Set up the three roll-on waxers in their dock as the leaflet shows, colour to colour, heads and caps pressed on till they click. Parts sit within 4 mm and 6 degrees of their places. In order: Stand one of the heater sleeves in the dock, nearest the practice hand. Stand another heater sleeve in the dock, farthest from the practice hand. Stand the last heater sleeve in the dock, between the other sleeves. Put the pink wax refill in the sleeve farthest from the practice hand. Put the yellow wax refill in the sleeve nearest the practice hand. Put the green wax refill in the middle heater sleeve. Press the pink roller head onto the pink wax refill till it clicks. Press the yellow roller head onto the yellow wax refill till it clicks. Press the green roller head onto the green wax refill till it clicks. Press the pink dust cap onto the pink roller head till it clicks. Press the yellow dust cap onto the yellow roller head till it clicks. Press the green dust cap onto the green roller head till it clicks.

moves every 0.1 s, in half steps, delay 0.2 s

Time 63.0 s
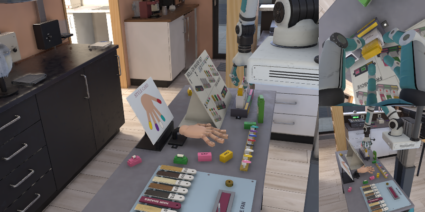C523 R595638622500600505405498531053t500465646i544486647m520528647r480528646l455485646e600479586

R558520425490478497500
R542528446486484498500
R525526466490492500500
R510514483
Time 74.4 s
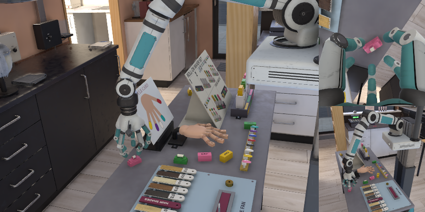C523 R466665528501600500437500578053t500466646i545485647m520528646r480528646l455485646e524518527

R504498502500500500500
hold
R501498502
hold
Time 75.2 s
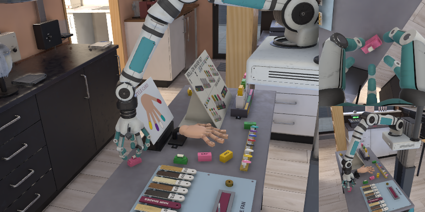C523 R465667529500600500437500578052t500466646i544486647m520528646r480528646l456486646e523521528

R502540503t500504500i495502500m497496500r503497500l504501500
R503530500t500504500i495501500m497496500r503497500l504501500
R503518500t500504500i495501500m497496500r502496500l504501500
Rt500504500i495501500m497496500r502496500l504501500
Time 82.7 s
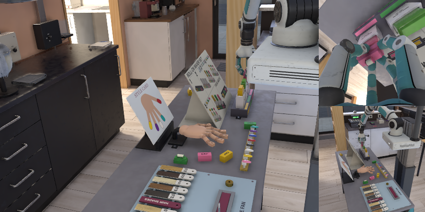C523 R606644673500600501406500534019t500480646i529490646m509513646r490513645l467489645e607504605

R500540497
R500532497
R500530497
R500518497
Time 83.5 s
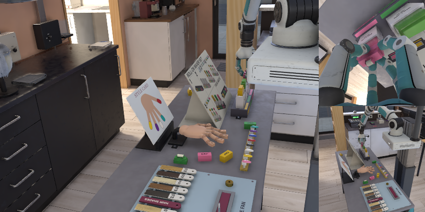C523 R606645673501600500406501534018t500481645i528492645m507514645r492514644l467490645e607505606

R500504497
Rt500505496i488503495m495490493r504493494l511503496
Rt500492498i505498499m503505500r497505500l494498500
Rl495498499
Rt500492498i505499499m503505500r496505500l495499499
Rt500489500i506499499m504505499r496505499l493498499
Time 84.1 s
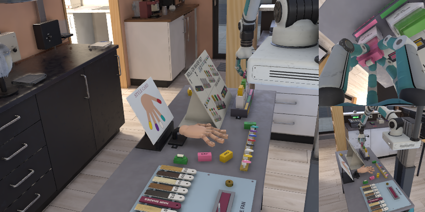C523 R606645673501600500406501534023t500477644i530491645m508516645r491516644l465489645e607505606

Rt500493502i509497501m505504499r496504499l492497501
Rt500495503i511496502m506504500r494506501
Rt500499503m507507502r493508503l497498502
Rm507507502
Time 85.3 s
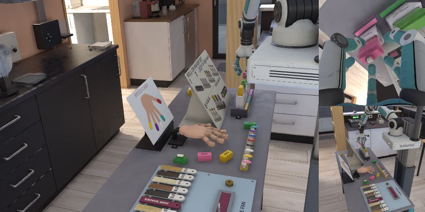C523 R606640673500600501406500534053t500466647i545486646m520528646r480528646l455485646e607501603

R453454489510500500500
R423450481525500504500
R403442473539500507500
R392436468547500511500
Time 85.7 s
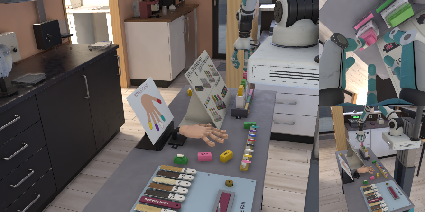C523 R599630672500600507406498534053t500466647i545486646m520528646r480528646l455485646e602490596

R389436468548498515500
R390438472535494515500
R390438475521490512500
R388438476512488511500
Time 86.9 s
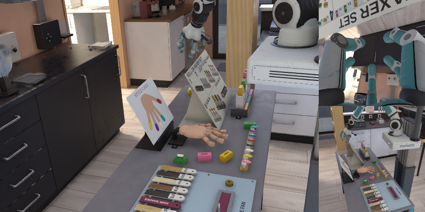C523 R524605653474587541405469506053t500466647i545486646m520528646r480528646l455485646e576476572

R407560468460486472500
R414562472463488472500
R420566473470490475500
R435560480480492482500
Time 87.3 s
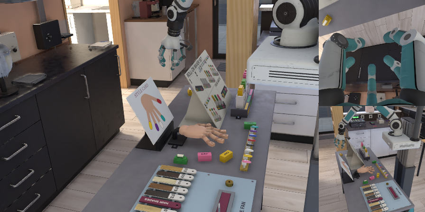C523 R502619645489598514401488501053t500466647i545486646m520528646r480528646l455485646e559494580

R455546488489494491500
R478526496
R494510499
hold
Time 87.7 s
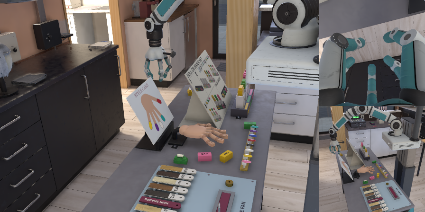C523 R489632641501600500400501496053t500466647i545486646m520528646r480528646l455485646e549510583

hold
hold
hold
hold
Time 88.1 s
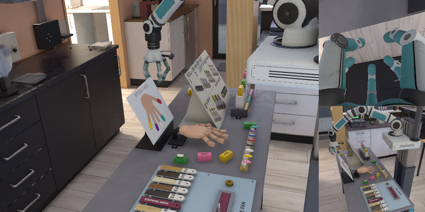C523 R489632641500600500400500496053t500466647i545486646m520528646r480528646l455485646e549511583

R504498502
hold
hold
hold
B500499500
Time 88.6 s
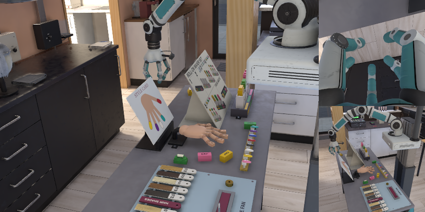C523 R489632641500600500400500496053t500466647i545486646m520528646r480528646l455485646e549511583

B499494500
B497484500
B495473499
R506498505 B494463499
B493455499
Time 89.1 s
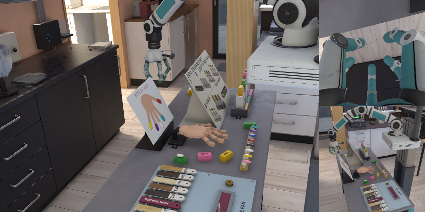C523 R491632644500600500400500496053t500466647i545486646m520528646r480528646l455485646e553511589

B492448499
B491444499
B490441499
B489440499
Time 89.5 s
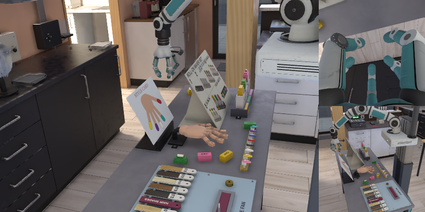C523 R504632662500600500400500497053t500466647i545486646m520528646r480528646l455485646e566511607

B490440499
B490443499
B491447499
R500498497 B492454499
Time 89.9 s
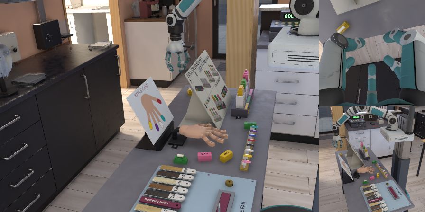C523 R521632684500600500400500497053t500466647i545486646m520528646r480528646l455485646e582511628

B494462499
B495471499
B497480500
hold
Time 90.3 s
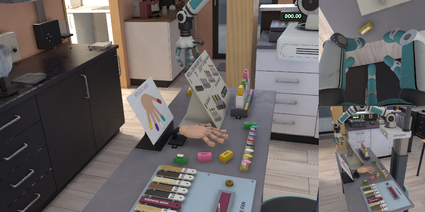C523 R533633702500600500400500497053t500466647i545486646m520528646r480528646l455485646e593511642

hold
hold
hold
hold
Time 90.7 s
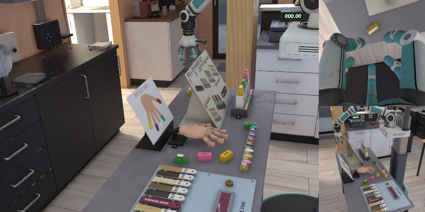C523 R534632703500600500400500497053t500466647i545486646m520528646r480528646l455485646e594511644

hold
hold
hold
hold
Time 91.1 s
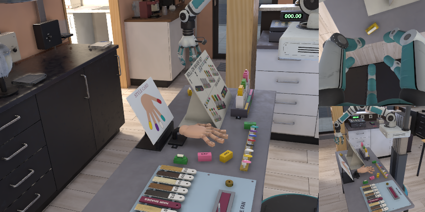C523 R534632703500600500400500497053t500466647i545486646m520528646r480528646l455485646e594511644

R490500500
R473504500
R450526502
R436548504
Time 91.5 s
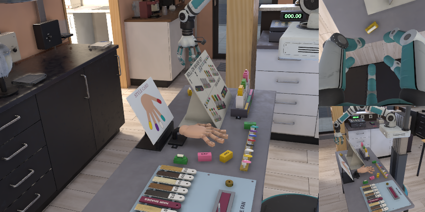C523 R531633703500600500400500497053t500466647i545486646m520528646r480528646l455485646e593513644

R454566504
R486574505
R529580499
R561582493501498502500
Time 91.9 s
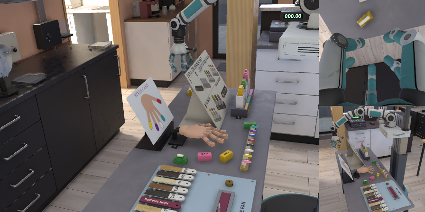C523 R522647704500600500400500497053t500466647i545486646m520528646r480528646l455485646e587532645

R563566492
R544546493
R521524495
hold
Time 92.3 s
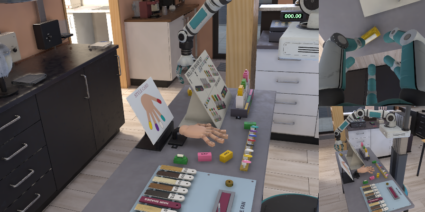C523 R533661703500600500400500496053t500466647i545486646m520528646r480528646l455485646e590533648

R503498500
hold
R502498499t500502500i498500500m499499500r500499500l501501500
R502512499500502500500t500505500i495501500m497496500r502497500l505502500
R503528498t500505500
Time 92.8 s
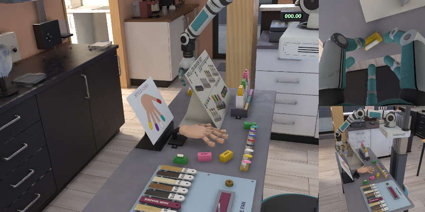C523 R534663703500600500400500496053t500466647i545486646m520528646r480528646l456485646e590534648

R504542499t500505500i495501500m497496500r503497500l505501500
R503546500500502500500t500505500i496501500m497496500r503497500l505501500
R502544499t500505500i496501500m497496500r503497500l504501500
R502534499t500505500i496502500m497496500r502497500l504502500
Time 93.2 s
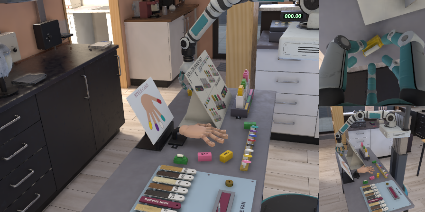C523 R534671703500600500400500498042t500472647i539487646m517523647r482525646l461487646e589542649

R502522499t500505500i496502500m497496500r502496500l504502500
R502512499t500505500i496502500m497496500r502496500l504502500
Rt500505500i496501500m497496500r502497500l504501500
R502500499t500505500i496501500m497496500r503497500l505501500
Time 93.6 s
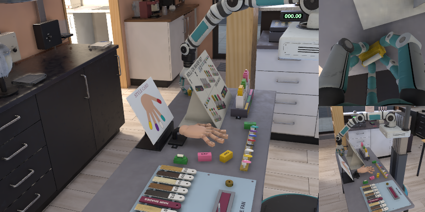C523 R534677703500600500400500498031t500478647i535489646m514519647r485521646l466489646e589547648

Rt500503500i495501500m498498500r503497500
Rt500500499i500499500m500500499r503496500l500499500
Rt500503498i498500499m498497498r500499499l502500499
Rt500511494i486504494m491487492r507490493l514504494
Rt500520490i474508488m485478485r513481486l526509488
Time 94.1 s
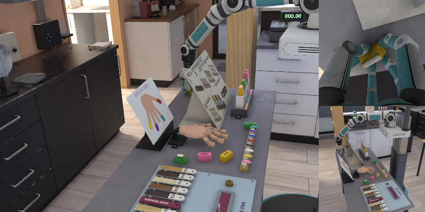C523 R534677703500600500400500498026t500480647i533489647m512518647r487518647l467489647e589548648

Rt500525485i468510482m481473478r517475480l533511482
R502490499m483474479l532509482
R499480498500498500500r515477482
R488462494i469508483m485474480
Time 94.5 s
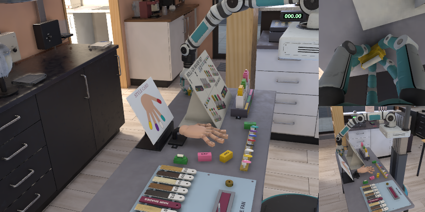C523 R534677703500600500400500498021t500483646i531491646m509516646r490516645l469491646e589547648

R471440491t500523486m486473480r514477483
R455416488500502500500
R447400481500506500500
R451388476501510502500
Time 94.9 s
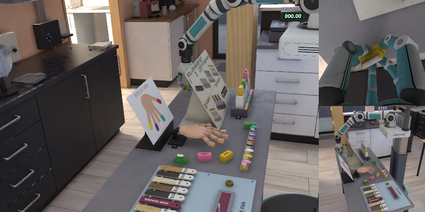C523 R528665701500600500400500498020t500482646i531491646m509516646r490516645l469491646e587539646

R463380475502512503500
R478384476504514509500
R496398478511514519500i469507483m487473480r513477483l532507482
R509410479516514523500
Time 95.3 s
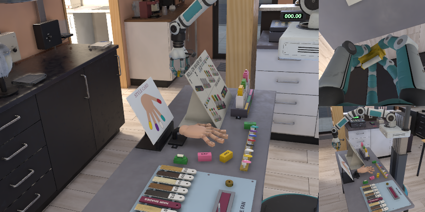C523 R519640696496600503400496507020t500482646i531491646m509516646r490516645l469491646e587520641

R521414478519512526500
R530418473519512530500
R541420468521514532500t500523485r512477483
R559420458518514532500
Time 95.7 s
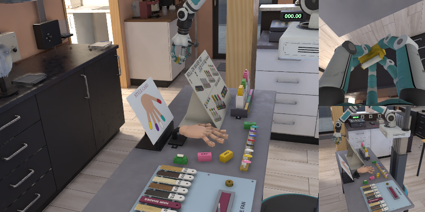C523 R522621692477596518404475514020t500482646i531491646m509515646r490516645l469491646e596494632

R576422448513516528500
R591440438504516516500i468508482m488473481r511477484
R598466427495512503500
R599494422488508494500
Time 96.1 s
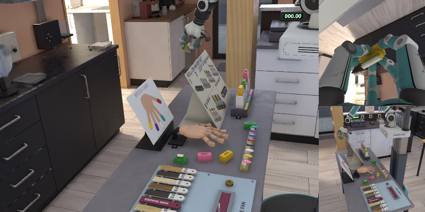C523 R536605681462587531414455522020t500482646i531491646m509515646r490516645l469491646e612473620

R596516421486506488500
R592534419485504486500
R589546419484502482500
R585554419482500478500
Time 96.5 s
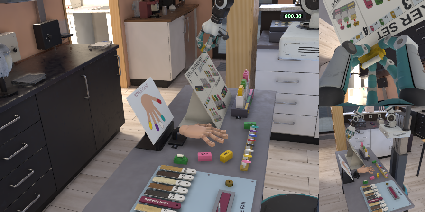C523 R557607664469592525412462530020t500482646i531491646m509515646r490516645l469491646e621465612

R582560422479498474500t500524485m489473482r510477485
R576564424476500473500
R572566426479500474500
R569568428482500478500
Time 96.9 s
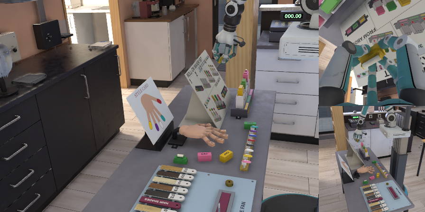C523 R575620646486598511407483534021t500482646i531491646m510515646r489516645l469491646e619467613

R563566433486500483500
R546554447492500489500
R529538465497500495500m490473482l533507482
R516520481
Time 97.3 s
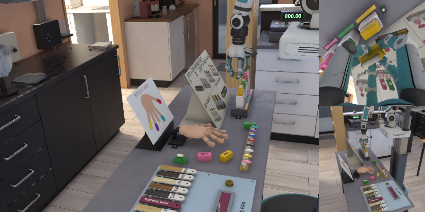C523 R588634632499600501406499535021t500482646i531491646m510515646r489516645l469491646e610473617

R507506493i467507481r509477485l533507481
hold
R501498502
hold
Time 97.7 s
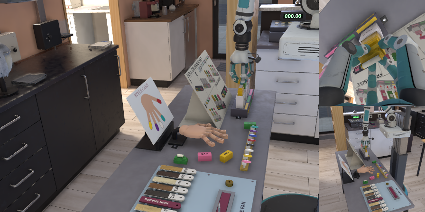C523 R590637629499600500406499535021t500482646i531491646m510515646r489516645l469491646e607475617

Rm491473482r509478486
R503502500499502498500
R504510499498504497500
R504516499499506498500
R504520499499504498500
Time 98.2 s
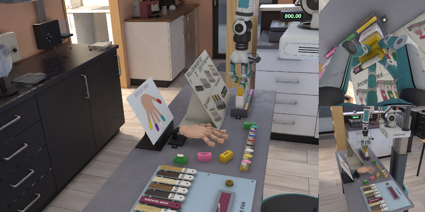C523 R590638629500600500407501536021t500482646i531490646m510515646r489516645l469491646e606476618

R504522499
R503522500t500524484m492473483r508478487
R503520500
R503522500
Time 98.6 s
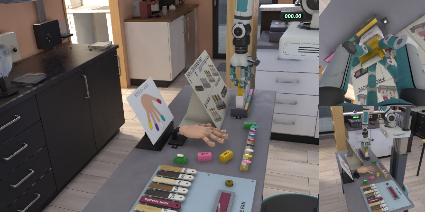C523 R590642629502600499407502538021t500482646i531490646m510515646r489516645l469491646e603480621

R503528500
R503534500t500523485i469510483m482475479r516477481l531509483
R503530500
hold
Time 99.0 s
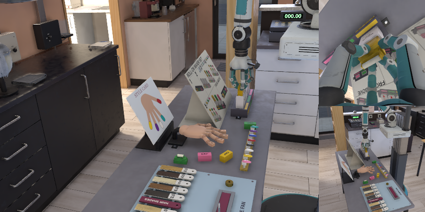C523 R590645629501600499407502538020t500482646i531490645m510515645r489516645l470491645e601482622

R501522502
R500508500
R500502500
R501502502
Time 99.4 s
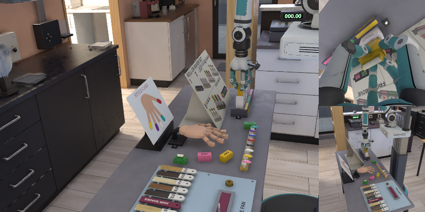C523 R590645629502600499407502538019t500483645i531492645m507516645r492517644l470492645e601482622

hold
hold
Rt500510494i485504493m492486490r506489492l516504493
Rt500492498i506498499m503505500r497505500l495498499
Ri505498499
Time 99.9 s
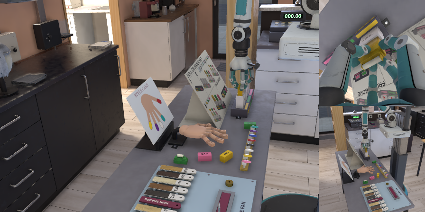C523 R590645629502600499407502538020t500483645i531492645m507516645r492517644l469492645e601481622

Rt500492498i505499499m503505500r496505500l495499499
Rt500493500i508498500m504505499r496504499l493499499
Rt500496502i505498501m506505500r494505501l494498501
Rt500498503i502498502m506503501r495503502l496498502
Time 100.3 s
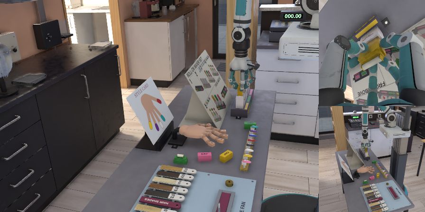C523 R590645629502600499407502538034t500474643i537490644m511521645r488522644l464490644e601482622

Rm504501502r497501503l500498502
Rt500500502l501499502
Rm501499501l501499501
hold
Rr500499500
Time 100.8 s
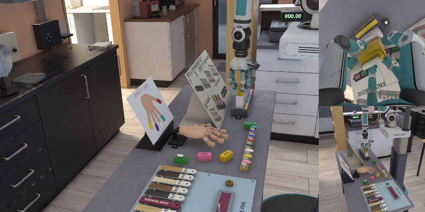C523 R590645629502600499407502538041t500472647i539488646m517524646r484524646l461487646e601482622

R503496500i500499501
R503482500
R503464498
R502452499
R499450496
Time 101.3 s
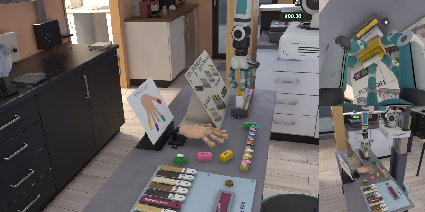C523 R590642629502600499407502538041t500472647i539487647m517523646r484523646l461487646e604478620

R487458482
R469470463
R446478438502500503500
R429484418505500507500
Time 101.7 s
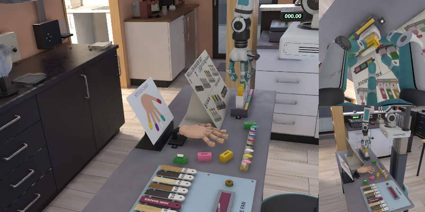C523 R587633625501600499407502538041t500472647i539487647m517523646r484523646l461487646e609472612

R422492406504500512500
R421500399502502516500
R422508398499508516500
R422512398496516515500
